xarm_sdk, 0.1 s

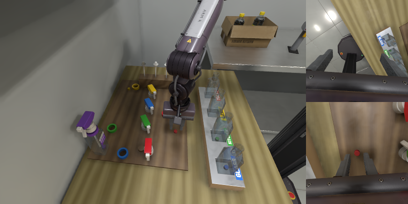R 391 -470 50, 0 0 -100, 58 -82 0, 30. L 441 -50 386, 0 0 -100, 0 -100 0, 110. Base. Camera 723 -284 562, -52 -49 -70, -67 74 -2
right.set_servo_cartesian([391.0, -470.3, 50.4, -179.8, -0.1, 35.2])
right.set_gripper_position(229)
left.set_servo_cartesian([440.9, -50.5, 386.2, -179.9, 0.1, 0.0])
left.set_gripper_position(850)
base.move(0.0, 0.0, 0.0)

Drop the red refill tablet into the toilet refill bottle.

right.set_servo_cartesian([390.8, -470.9, 43.2, -179.8, -0.1, 35.2])
left.set_servo_cartesian([440.9, -50.5, 386.1, -179.8, 0.1, 0.0])
base.move(-0.1, -0.1, 0.0)
